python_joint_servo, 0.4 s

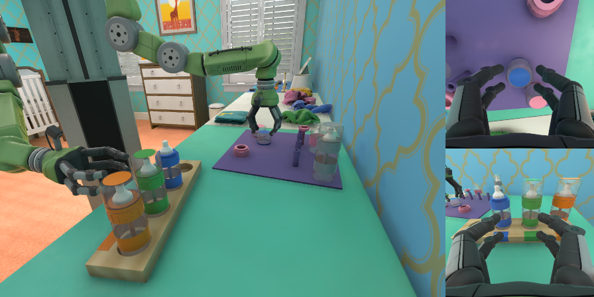R joints -15 -42 71 33 -87 54 134, 449 82 96, 51 85 -14, 86 -51 0, 61, tips 19 -39 147, 18 38 146, -18 38 147, -18 -39 147. L joints 62 -10 62 43 39 -116 14, 286 581 61, 0 0 -100, -80 -60 0, 53, tips 19 34 147, 18 -34 147, -18 -35 147, -18 35 146. Torso joints 717. Base. Camera 925 160 322, -85 33 -40, 38 92 -5
right.servo_j([-0.264, -0.741, 1.238, 0.578, -1.516, 0.943, 2.335])
right.gripper.move(0.061)
right.move_thumb(0.019, -0.039, 0.147)
right.move_index(0.018, 0.038, 0.146)
right.move_middle(-0.018, 0.038, 0.147)
right.move_ring(-0.018, -0.039, 0.147)
left.servo_j([1.077, -0.175, 1.089, 0.743, 0.676, -2.031, 0.250])
left.gripper.move(0.053)
left.move_thumb(0.019, 0.034, 0.147)
left.move_index(0.018, -0.034, 0.147)
left.move_middle(-0.018, -0.035, 0.147)
left.move_ring(-0.018, 0.035, 0.146)
torso.move(0.717)
base.move(0.000, 0.000, 0.000)

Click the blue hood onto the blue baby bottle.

right.move_index(0.018, 0.039, 0.146)
right.move_ring(-0.018, -0.040, 0.147)
left.servo_j([1.078, -0.154, 1.028, 0.735, 0.636, -1.957, 0.211])
left.gripper.move(0.041)
left.move_thumb(0.019, 0.027, 0.147)
left.move_index(0.018, -0.029, 0.147)
left.move_middle(-0.018, -0.028, 0.147)
left.move_ring(-0.018, 0.029, 0.146)
